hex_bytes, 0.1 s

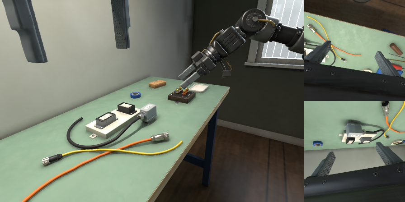R 114 190 636, -74 67 7, -9 1 -100, 101. L -77 14 215, 0 100 0, -55 0 -83, 110. Camera 370, -2 39 92, 100 4 0

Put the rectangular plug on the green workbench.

done
